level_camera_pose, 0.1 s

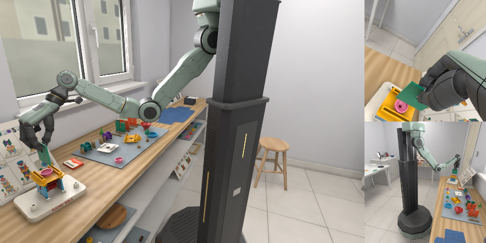R -514 357 656, -5 100 -7, -57 -9 -82, 0, tips 19 47 149, 30 64 151, 8 66 150, -13 52 67. Base. Camera 595, 1 35 94, 100 -4 0
R372589414495600493443491418000t500500500i500500500m500500500r500500500 B500500500

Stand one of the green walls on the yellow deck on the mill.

R369593407494599492444490418000t501514496i499493498m500494497
